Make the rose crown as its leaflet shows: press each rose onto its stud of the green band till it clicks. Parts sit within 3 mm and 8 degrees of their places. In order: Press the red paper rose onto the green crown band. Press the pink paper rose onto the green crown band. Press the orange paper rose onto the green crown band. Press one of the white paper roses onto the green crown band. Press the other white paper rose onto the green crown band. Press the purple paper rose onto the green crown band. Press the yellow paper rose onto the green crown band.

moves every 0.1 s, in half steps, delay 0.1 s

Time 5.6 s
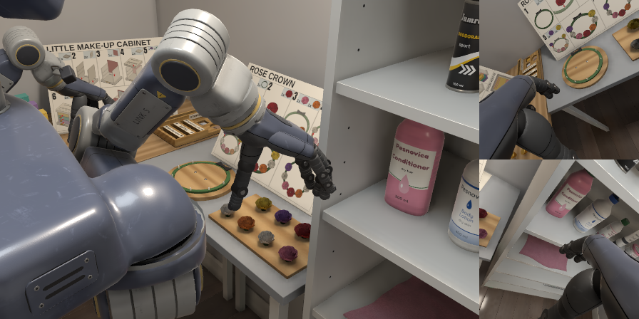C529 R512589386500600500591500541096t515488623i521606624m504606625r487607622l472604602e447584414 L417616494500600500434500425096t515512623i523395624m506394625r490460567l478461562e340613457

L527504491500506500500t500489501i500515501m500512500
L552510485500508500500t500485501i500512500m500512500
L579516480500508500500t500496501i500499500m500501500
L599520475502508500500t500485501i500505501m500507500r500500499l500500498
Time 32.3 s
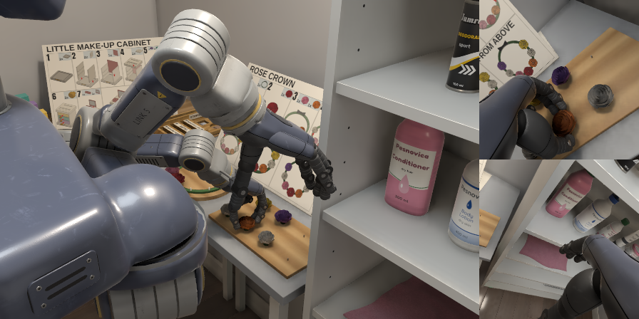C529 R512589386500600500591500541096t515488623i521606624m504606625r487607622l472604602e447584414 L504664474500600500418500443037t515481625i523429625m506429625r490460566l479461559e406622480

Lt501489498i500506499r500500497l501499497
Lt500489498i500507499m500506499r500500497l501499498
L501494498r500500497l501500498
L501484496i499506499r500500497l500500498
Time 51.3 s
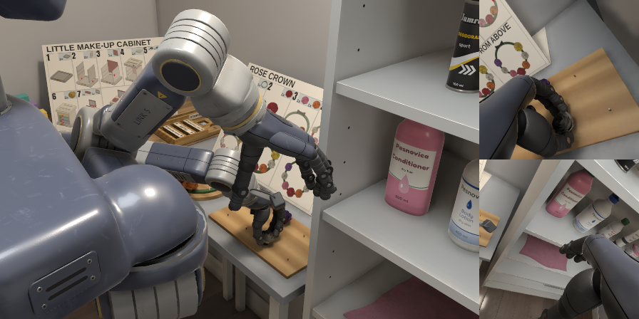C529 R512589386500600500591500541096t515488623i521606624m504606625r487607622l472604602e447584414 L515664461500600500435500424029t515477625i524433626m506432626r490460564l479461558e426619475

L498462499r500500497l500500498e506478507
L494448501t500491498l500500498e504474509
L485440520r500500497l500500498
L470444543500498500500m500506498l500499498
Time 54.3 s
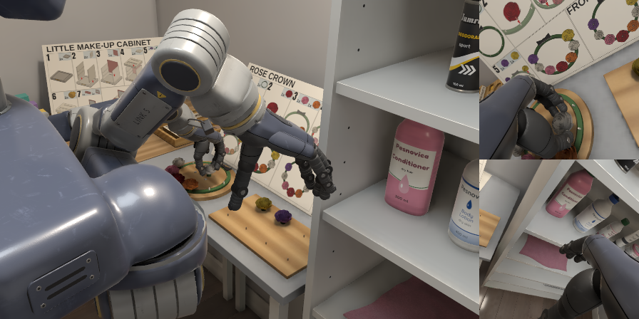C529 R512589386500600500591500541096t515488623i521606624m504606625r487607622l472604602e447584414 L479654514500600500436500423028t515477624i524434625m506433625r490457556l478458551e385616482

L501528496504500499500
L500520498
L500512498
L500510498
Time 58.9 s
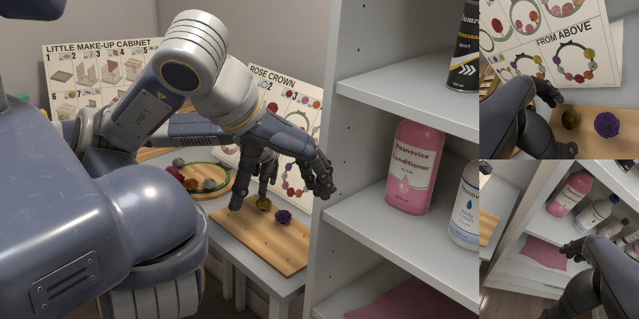C529 R512589386500600500591500541096t515488623i521606624m504606625r487607622l472604602e447584414 L517651487500600500479500402061t515492624i524416625m507415626r490460566l479461559e434609475

L529520476500484498500
L510520489
L501512498
L498504500500500500500
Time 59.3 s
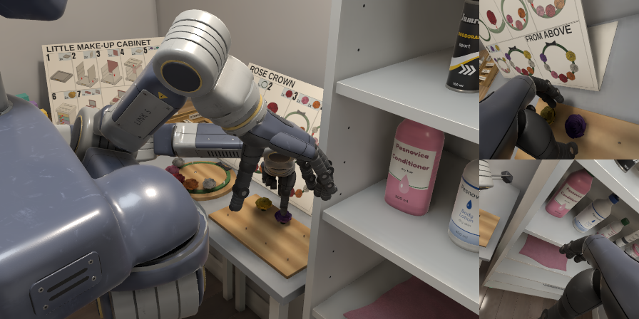C529 R512589386500600500591500541096t515488623i521606624m504606625r487607622l472604602e447584414 L525655481500600500491500400061t515492624i524416625m507415626r490460566l479461559e445609467

hold
hold
hold
L500498498
L500508498t500494500i500505500m500505500
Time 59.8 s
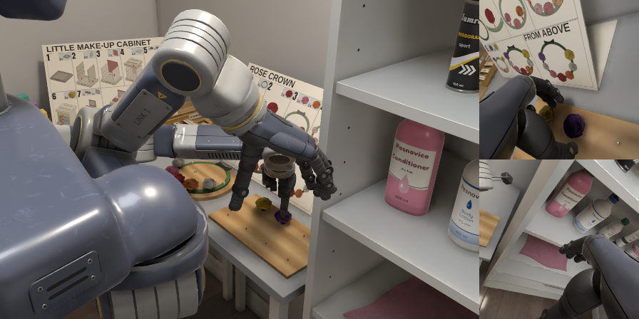C529 R512589386500600500591500541096t515488623i521606624m504606625r487607622l472604602e447584414 L525656481500600500491500400061t515492624i524416625m507415626r490460566l479461559e445610467

L502524500
L502534500i500505500m500505500
L500532498t500496500i500505500m500505500
L500522498t500496500i500505500m500505500
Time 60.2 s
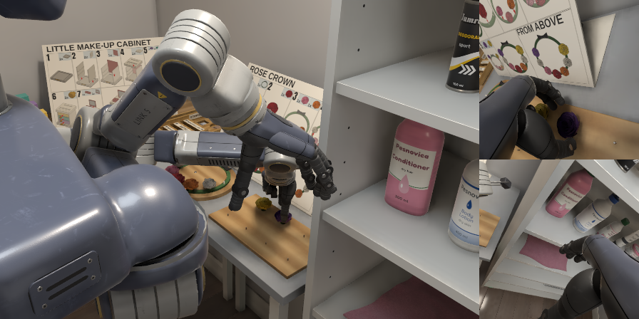C529 R512589386500600500591500541096t515488623i521606624m504606625r487607622l472604602e447584414 L525662481500600500491500400049t515486624i524421625m506421626r490460566l479461559e445613466

L500512498t500496500i500505500m500505500
L498504499t500496500i500505500m500505500
Lt500496500i500504500m500506500
Lt500496500i500504500m500506500
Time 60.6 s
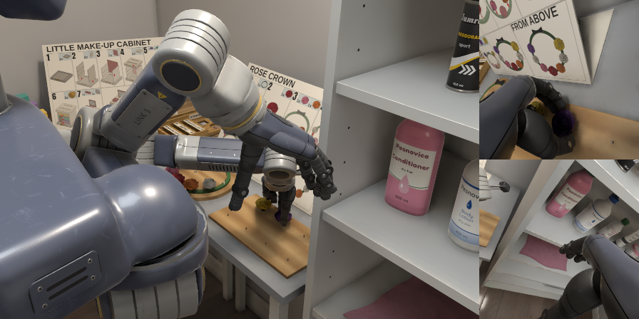C529 R512589386500600500591500541096t515488623i521606624m504606625r487607622l472604602e447584414 L525664481500600500491500400038t515481624i524428625m506427626r490460566l479461559e444614466

L500500498t500496500i500504500m500506500
Lt500501500i500504500m500500499
Li500505500
Lt500495500i500501500m500503499
Lt500489498i500501499m500506499r500500498l500499498
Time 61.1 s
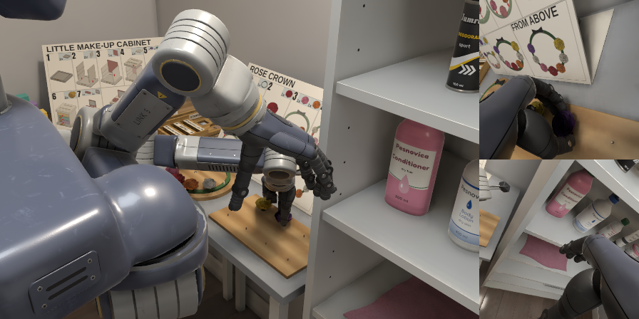C529 R512589386500600500591500541096t515488623i521606624m504606625r487607622l472604602e447584414 L525664481500600500491500400037t515482624i524431625m506429625r490460566l479461559e445614466

Lm500506499r500500497l501500497
Li499502499l501499497
Li499504500m500507499r500500497l501499497
L498498500t500491499r500500497
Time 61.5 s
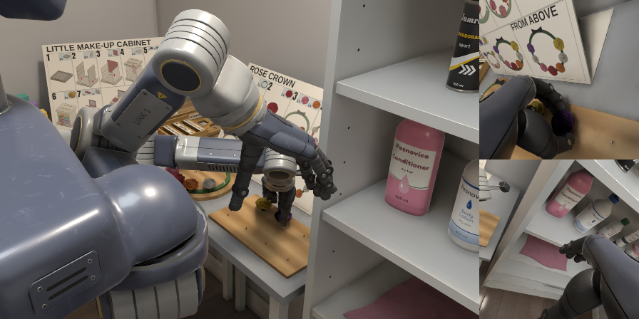C529 R512589386500600500591500541096t515488623i521606624m504606625r487607622l472604602e447584414 L525664481500600500491500400034t516480624i524431625m507430625r490460563l479461557e445614466

Lm499507498l500500498
Lt500490499i500503499r500500497l500500498
L498498499l500500498
Lt500489498m500506498r500499497l500499498
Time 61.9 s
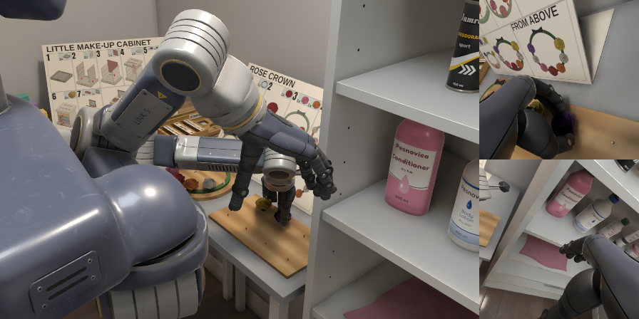C529 R512589386500600500591500541096t515488623i521606624m504606625r487607622l472604602e447584414 L525664481500600500491500400034t515480625i523432625m506431626r490460559l479460554e444614466

Ll500499498
L498488499t500488498r500499498
L498472499r500499499l500499499
L498452500e502472510
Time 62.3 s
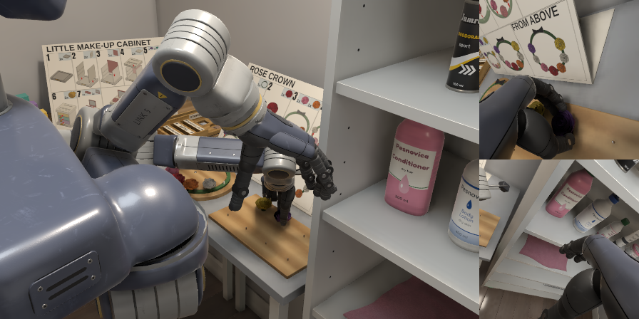C529 R512589386500600500591500541096t515488623i521606624m504606625r487607622l472604602e447584414 L525662481500600500491500400034t516480625i524432625m506431626r490459557l478459552e444613466

L491438506
L469442533t500488498i500504500m500507498r499499499
L445456561
L426476583i499504499e428498551
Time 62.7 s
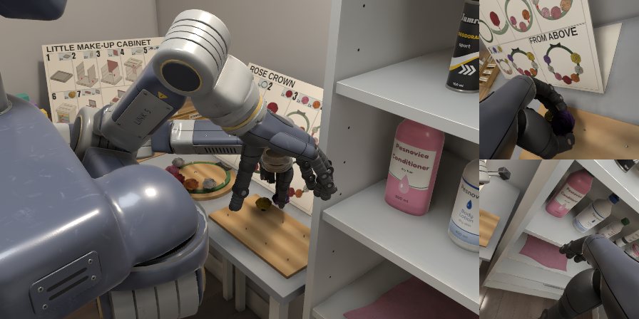C529 R512589386500600500591500541096t515488623i521606624m504606625r487607622l472604602e447584414 L520651487500600500491500400034t516480625i524432625m506431626r490458556l478458551e438608473

L418492593t500487498e417504548
L415498596e415508540
L415498596e413508532
L417500595e418506525
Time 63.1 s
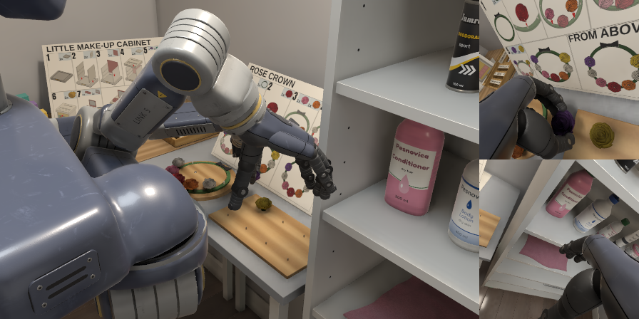C529 R512589386500600500591500541096t515488623i521606624m504606625r487607622l472604602e447584414 L502649508500600500491500400033t516480625i523432625m506431626r489458556l478458551e419609482

L417498595e424502519
L416498593e429500514
L416498593e434500509
L420498591e444498506
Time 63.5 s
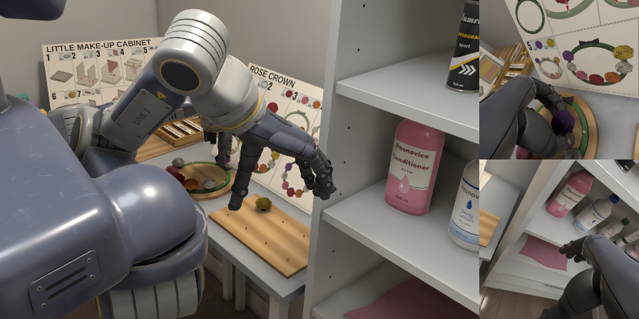C529 R512589386500600500591500541096t515488623i521606624m504606625r487607622l472604602e447583414 L483649529500600500491500400033t516480625i523432625m506431626r489458556l478458551e402610485

L427498585e453496504
L439500569e469498502
L452502554e477500500
L469510533e487502499
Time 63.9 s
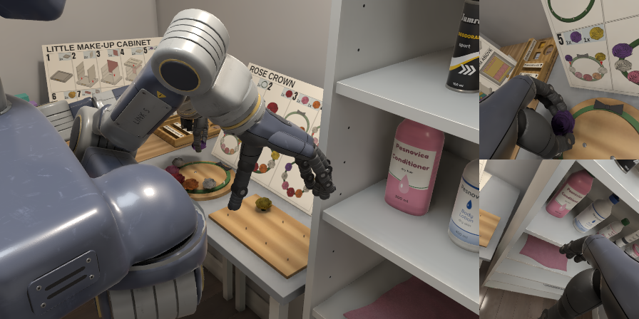C529 R512589386500600500591500541096t515488623i521606624m504606625r487607622l472604602e447583414 L469649545500600500491500400033t516480625i523432625m506431626r489458556l478458551e395609486

L483512515
L495508503
hold
Lt499488497m500508497r500499500
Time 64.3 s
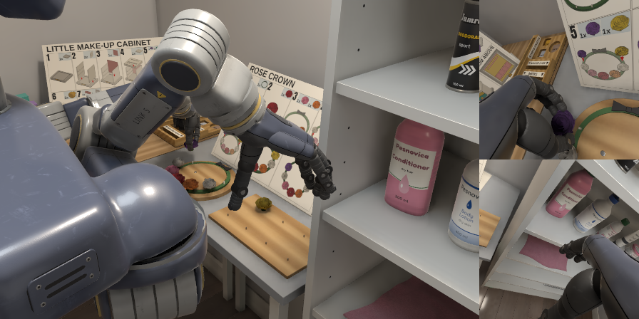C529 R512589386500600500591500541096t515488623i521606624m504606625r487607622l472604602e447583414 L464651551500600500491500400033t516480625i523432625m506431626r489458556l478458551e393610485

L501498496
hold
hold
hold
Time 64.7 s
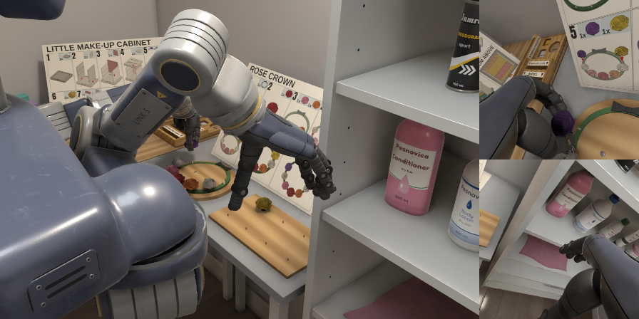C529 R512589386500600500591500541096t515488623i521606624m504606625r487607622l472604602e447583414 L464652551500600500491500400033t515480624i523432625m506431625r490457556l478458551e393610485

L501498496
hold
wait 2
L501512498496500501500
L502528500492500502500
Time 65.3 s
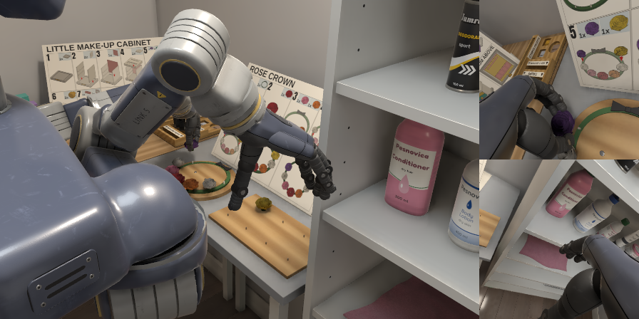C529 R512589386500600500591500541096t515488623i521606624m504606625r487607622l472604602e447583414 L464653550500600499491499400033t515480624i523432625m506431625r490457556l478458551e393610485

L502532500494500501500
L501526498497500503500
L500518498
L500512498500500500500
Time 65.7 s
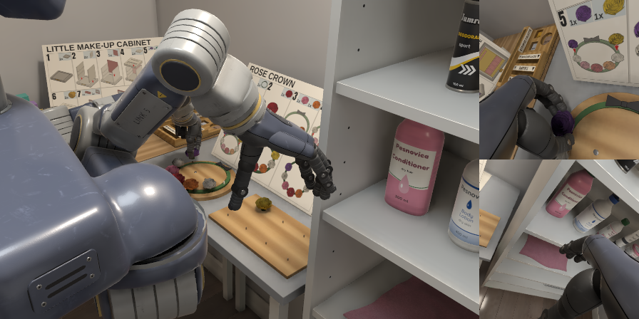C529 R512589386500600500591500541096t515488623i521606624m504606625r487607622l472604602e447583414 L465659551498600495491495401033t515480624i523432625m506431625r490457556l478458551e396612485

L500510498
L499508496
L501502496
hold
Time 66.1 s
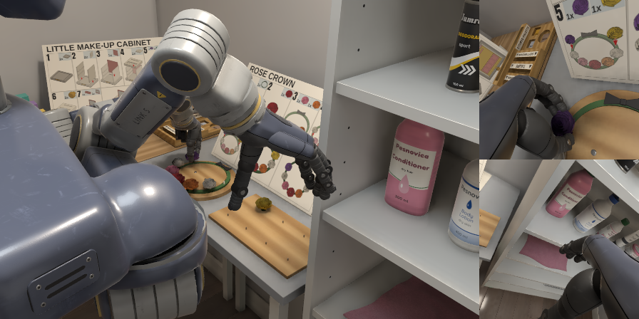C529 R512589386500600500591500541096t515488623i521606624m504606625r487607622l472604602e447583414 L465661550498600495491495401033t515480624i523432625m506431625r490457556l478458551e396613484

hold
hold
L500502498t501480496i500506499m500511496
L500506498t502470491i499511497m499516493
L499508496t502469491i499512497
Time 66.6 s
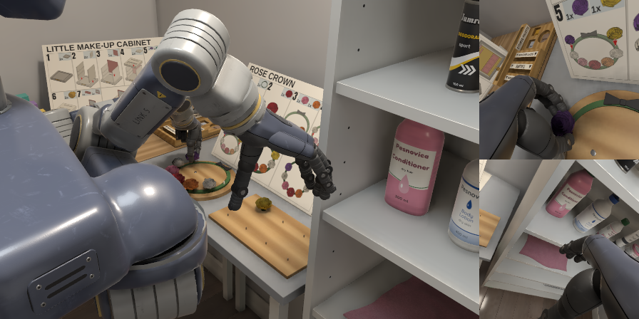C529 R512589386500600500591500541096t515488623i521606624m504606625r487607622l472604602e447583414 L465662551498600495491495401033t515479624i524432625m507431625r490457556l478458551e396614484

L501508496m499517493
L500510498t502469491
L500510498
hold
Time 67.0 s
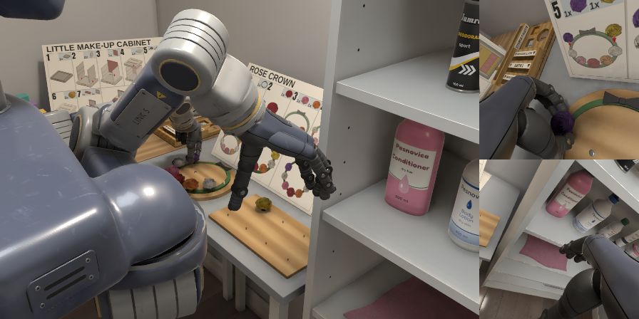C529 R512589386500600500591500541096t515488623i521606624m504606625r487607622l472604602e447584414 L465663551499600495491495401032t515479624i524434625m506432625r490457556l478458551e396614484

hold
L499502496
L499496496
L500494498
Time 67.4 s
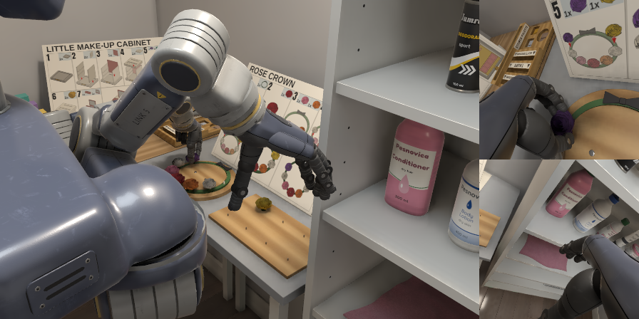C529 R512589386500600500591500541096t515488623i521606624m504606625r487607622l472604602e447584414 L465662551498600495491495401032t515479624i524433625m506431625r490457556l478458551e396614484

L500494498
L499494496
hold
hold
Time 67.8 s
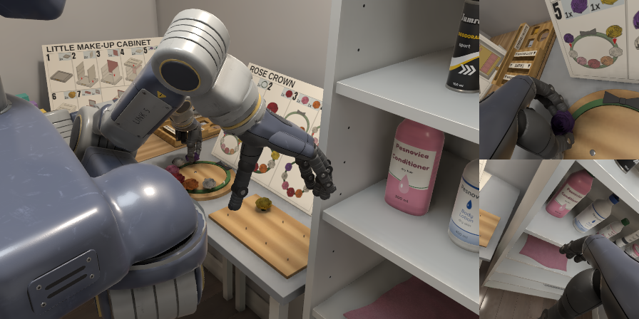C529 R512589386500600500591500541096t515488623i521606624m504606625r487607622l472604602e447583414 L465662550498600495491495401032t515479624i524433625m506431625r490457556l478458551e396614484

hold
Lt501484496i499506498m500509497
L501500498t500499500i500501500m500501500
L501502498t500501500i500498500m500499500
Lt500502500i500497500m500497500
Lt500503500i500496500m500497500
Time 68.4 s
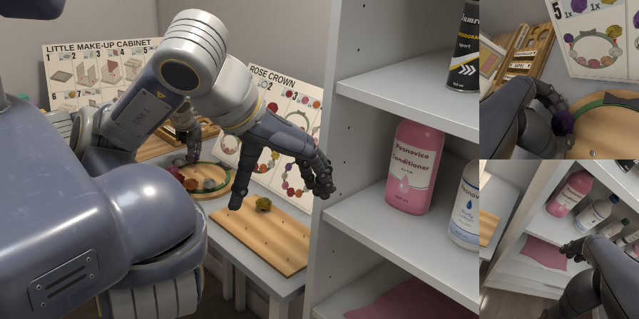C529 R512589386500600500591500541096t515488623i521606624m504606625r487607622l472604602e447583414 L465662551498600495491495401036t515481625i524431625m506429625r490457556l478458551e396614484

L499496496t500507500i500491500m500493500r500501502l500501501
L500488498t500511500i500486500m500487500r500500504l501502505
L500476498i500488500r500501504l500501503e500484506
L502458493t500505500l501501505
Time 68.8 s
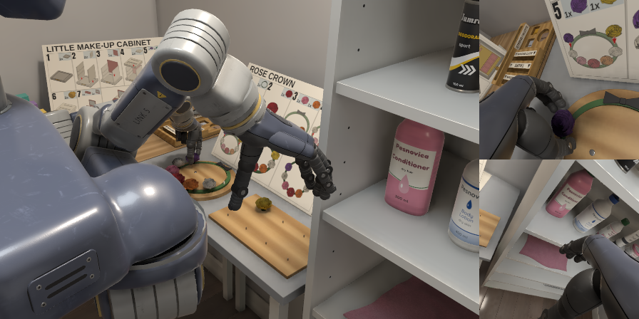C529 R512589386500600500591500541096t515488623i521606624m504606625r487607622l472604602e447584414 L465661551498600495491495401055t515489625i524420625m506419625r490457559l478460554e396613485

L511446485t500501500r500503504l501501504
L531454461r500502504l501501504
L553472433502502500500r500501504
L569484416502504500500e532500498
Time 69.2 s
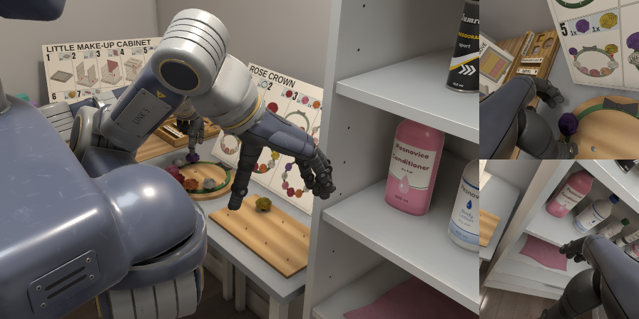C529 R512589386500600500591500541096t515488623i521606624m504606625r487607622l472604602e447583414 L470652545499600495490495401062t515492625i524415625m506415625r490460564l479461559e398610485

L576494408502504500500r500500502e543498497
L577498406502504500500e552500495
L579500406502504500500e558502492
L579500406502504500500e565500488
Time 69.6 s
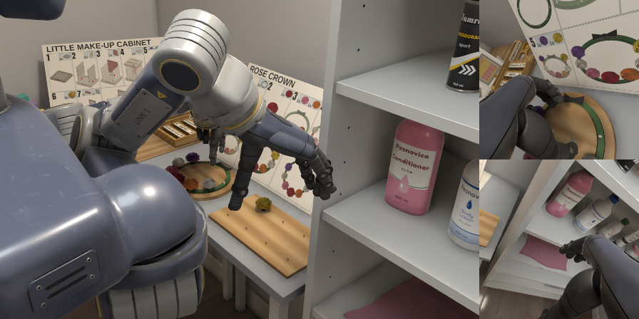C529 R512589386500600500591500541096t515488623i521606624m504606625r487607622l472604602e447584414 L487650525499600497487497401062t515492625i524415625m506415625r490460566l479461559e409610485

L577498406502504500500e568500483
L575498407502504500500e573496479
L572500411502504500500e570496476
L562506426502504500500e561500474
